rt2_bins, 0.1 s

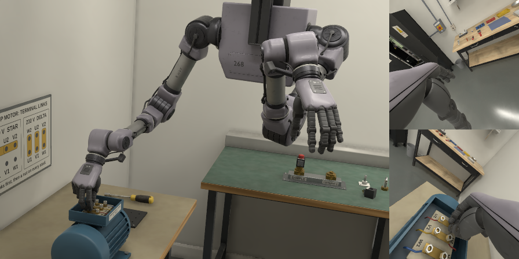R 413 -418 213, -1 0 -100, 99 13 -1, 0, tips 15 40 124, 21 55 125, 5 55 125, -12 42 56, -28 40 51. L 565 263 599, 0 0 -100, -80 -61 0, 96, tips 15 12 123, 26 -105 124, 5 -106 125, -16 -106 122, -40 -102 103. Base. Camera 1638 436 883, -89 -37 -26, -40 91 7

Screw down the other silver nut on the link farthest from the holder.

0 129 128 128 128 128 93 255 128 128 128 128 128 128 128 128 128 128 128 128 128 128 128 128 128 128 128 128 128 0 128 128 128 128 128 128 128 128 128 128 128 128 128 128 128 128 128 128
